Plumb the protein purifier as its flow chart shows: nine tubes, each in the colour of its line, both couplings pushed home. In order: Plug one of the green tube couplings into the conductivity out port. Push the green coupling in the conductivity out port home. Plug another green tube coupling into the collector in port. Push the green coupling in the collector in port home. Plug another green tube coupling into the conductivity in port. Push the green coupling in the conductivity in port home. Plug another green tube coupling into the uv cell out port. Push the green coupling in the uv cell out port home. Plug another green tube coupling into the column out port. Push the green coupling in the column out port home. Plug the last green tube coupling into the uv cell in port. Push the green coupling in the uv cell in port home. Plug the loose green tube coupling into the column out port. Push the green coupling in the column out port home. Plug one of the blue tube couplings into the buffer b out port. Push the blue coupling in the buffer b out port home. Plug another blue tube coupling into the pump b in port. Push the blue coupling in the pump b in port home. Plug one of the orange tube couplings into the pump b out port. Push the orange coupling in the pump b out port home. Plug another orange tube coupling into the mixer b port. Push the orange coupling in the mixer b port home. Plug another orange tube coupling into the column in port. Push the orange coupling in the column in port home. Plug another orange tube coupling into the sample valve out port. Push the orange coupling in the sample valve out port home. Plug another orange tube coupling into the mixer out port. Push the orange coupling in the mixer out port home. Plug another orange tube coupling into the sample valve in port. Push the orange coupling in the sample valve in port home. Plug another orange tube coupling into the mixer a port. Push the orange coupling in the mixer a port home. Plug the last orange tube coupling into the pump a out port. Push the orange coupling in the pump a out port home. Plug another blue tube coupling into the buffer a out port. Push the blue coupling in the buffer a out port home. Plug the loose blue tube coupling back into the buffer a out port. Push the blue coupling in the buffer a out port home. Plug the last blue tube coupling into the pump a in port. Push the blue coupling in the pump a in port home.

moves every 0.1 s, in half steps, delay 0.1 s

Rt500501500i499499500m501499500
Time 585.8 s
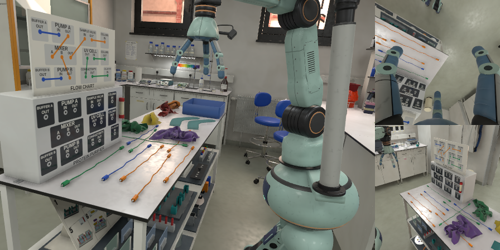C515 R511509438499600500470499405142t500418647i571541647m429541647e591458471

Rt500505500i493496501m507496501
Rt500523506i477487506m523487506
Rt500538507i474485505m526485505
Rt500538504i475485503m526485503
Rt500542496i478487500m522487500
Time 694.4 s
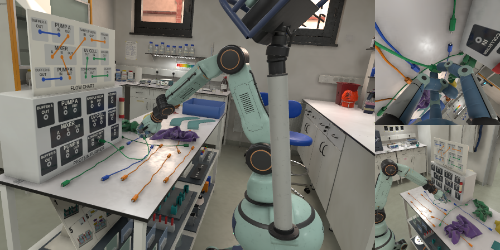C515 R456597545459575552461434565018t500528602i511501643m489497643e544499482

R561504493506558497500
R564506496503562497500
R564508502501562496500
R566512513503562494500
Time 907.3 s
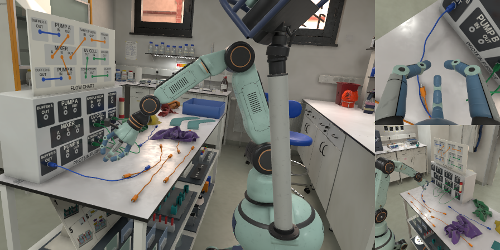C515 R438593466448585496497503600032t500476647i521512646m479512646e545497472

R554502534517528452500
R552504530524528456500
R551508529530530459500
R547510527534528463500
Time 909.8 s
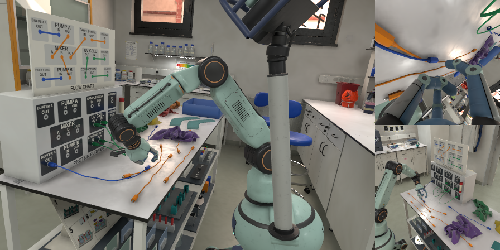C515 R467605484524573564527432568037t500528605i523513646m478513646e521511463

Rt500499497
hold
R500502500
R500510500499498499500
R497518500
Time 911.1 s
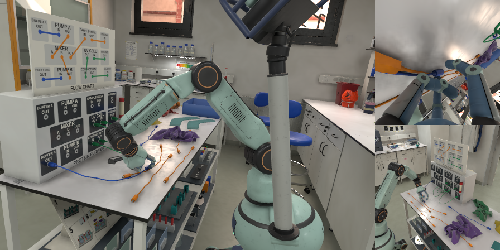C515 R464613485524573563526432569038t500528602i523513646m478513646e516516462

R476500510
R480500508
R494500503
R509500497
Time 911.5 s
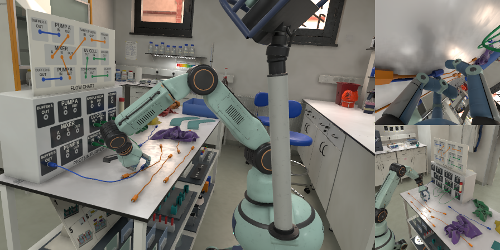C515 R459613487525573563526432569038t500528602i523513646m477513646e514518463

hold
hold
R500500500
hold
R501500499499498501500
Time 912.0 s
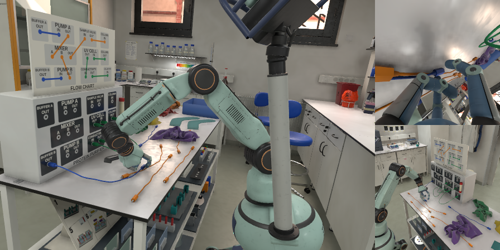C515 R460613486524573563526432569038t500528602i523513646m477513646e514518462

R507500493499488501500
R511502489500480500500
R510504490500484500500
R501506496
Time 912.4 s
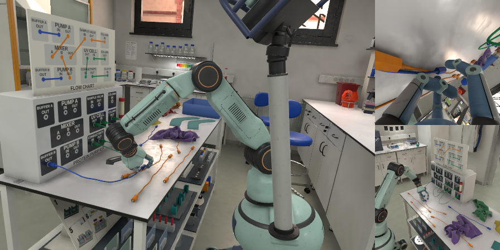C515 R462613484517574565519432571037t500528602i523513646m477513646e517515462

hold
hold
hold
hold
Ri489494501m511494501
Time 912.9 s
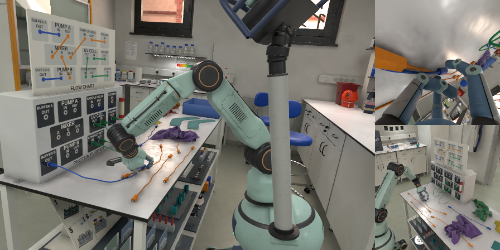C515 R462614484517574565519433571038t500528602i523513646m477513646e517515462

Ri482490494m518490494
Ri481489492m519489492
Ri480487487m520487487
Ri480487486m520488486
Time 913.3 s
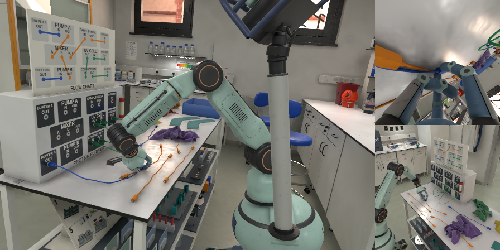C515 R462614485517574565519432571021t500528602i512506644m488506645e517515462

Ri480489485m520489485
Ri479491485
Ri479493486m520492487
hold
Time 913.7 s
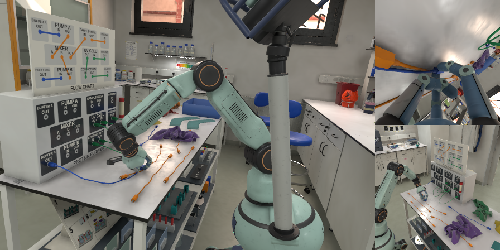C515 R462613485517574565519432571019t500528602i512502643m488502643e517515462

hold
R501496499
R501482499
R500464500
R500452500
R500450500
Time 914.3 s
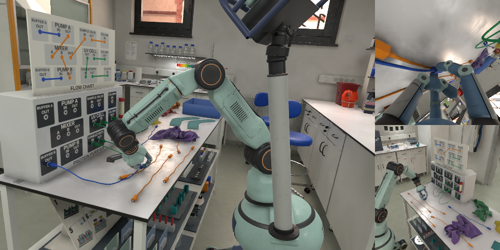C515 R462608484517574565519433572018t500528602i511499642m488498642e521512462

R500456500
R499472499
R500492500
hold
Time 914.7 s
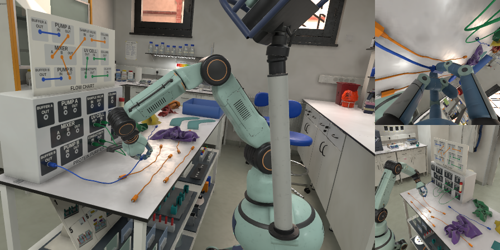C515 R462600484517574565519433572018t500528602i511499641m488497642e523510463

hold
R490482496500492500500
R476462490497482500500
R465458481494470500500
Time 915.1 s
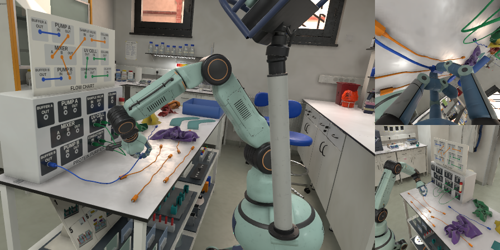C515 R460598484514574566516433572018t500528602i511499641m488497642e524509463

R455466474493460501500
R452476471493454501500
R455486474492452500500
R458492477492452500500
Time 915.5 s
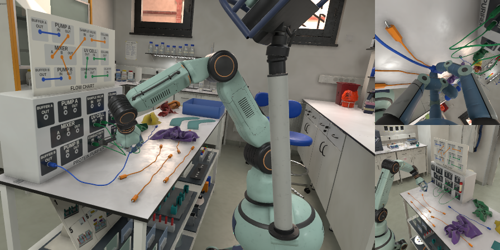C515 R451591478495577563493437577018t500528602i511499641m488497642e528506462

R458496480492454500500
R459500481492454500500
R459502484492454497500
R458502486492454497500
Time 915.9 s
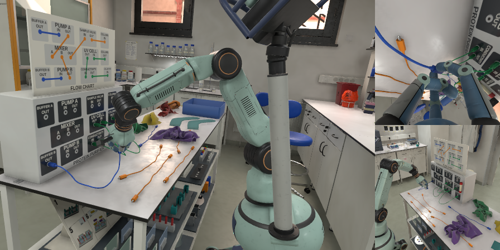C515 R440590473473581552463442572018t500528602i511499641m488497642e532504464

R456504487492454497500
R456506490492454497500
R456508493493454496500
R453510495493452496500
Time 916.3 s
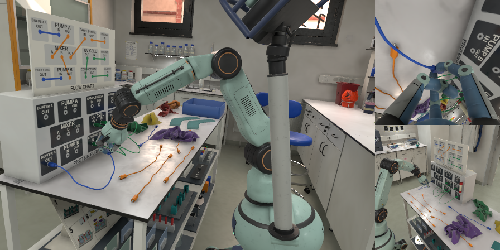C515 R430592471461585536438447558018t500528602i511499641m488497642e531504466

R452512497493454496500
R451512498494454494500
R448512498494456494500
R445514501496458496500
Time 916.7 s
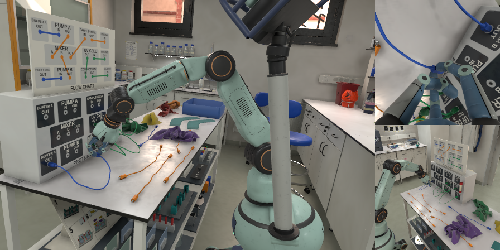C515 R419594469456588518420452536018t500528602i511499641m488497642e526507468

R442514504497462494500
R438514508499470496500
R436516510499478499500
R449514511
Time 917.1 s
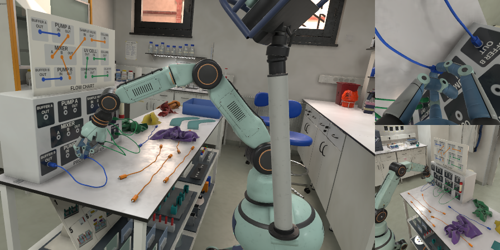C515 R405598471456590506412455517018t500528602i510499641m488497642e516516470

R463510508
R480504506
R494502503500500500500
hold
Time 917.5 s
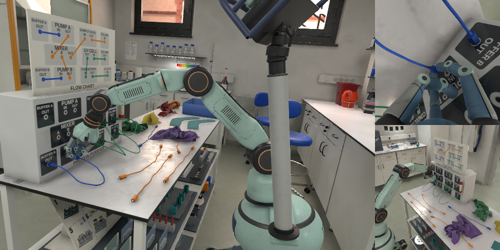C515 R400599472456590506412456516018t500528602i510499641m488497642e512521470

hold
R501500499501504504500
R500500497503510509500
R500500494503512511500
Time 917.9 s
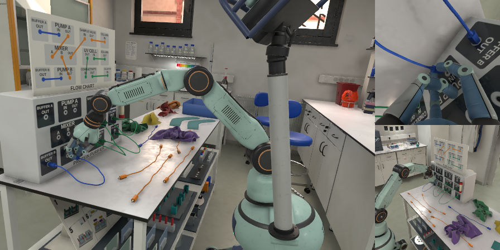C515 R400599472453588508414453519018t500528602i510499641m488497642e513519470

R500500494503512509500
R501500496
R499500499
R486500506
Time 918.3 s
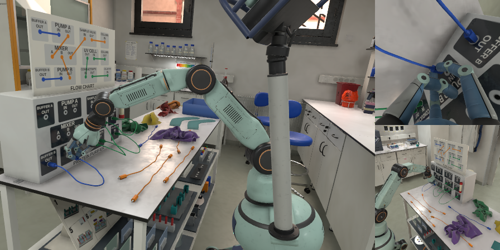C515 R400599471451586512417449523018t500528602i510499641m488497642e514518469

R470500510
R470498510
R476494507
R482494507500500503500
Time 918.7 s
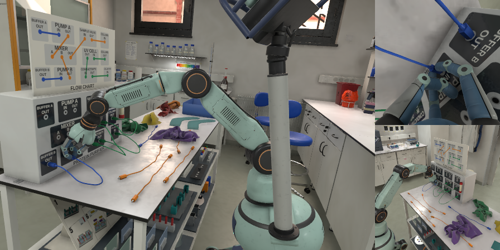C515 R396599472451587512416450523019t500528602i511496640m489493640e510522469

R486498506
hold
R494498503t500499497
R501498501t500498494
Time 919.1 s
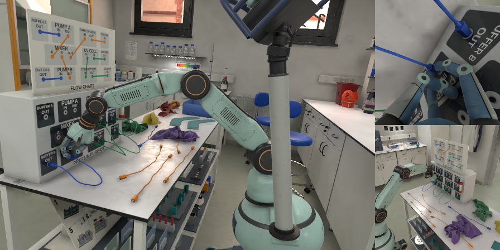C515 R395598473451586511417449523021t500528601i511495640m489489638e509523469

R508498500t500499496
R507498499t500501503
Rt500502505i479498488
Rt500501502
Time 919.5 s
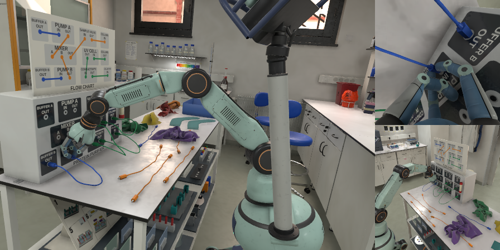C515 R396598472450586511417449523019t500528601i511498641m489491639e510522469

hold
R500498503500498500500
R497498508500480500500
R493498513500462500500
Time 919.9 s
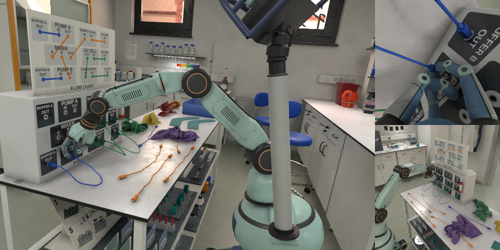C515 R396598472450586510416449521019t500528600i511498641m489491639e510522469

R487498513500470500500
R486498508
R487498504
R490498504t500500503
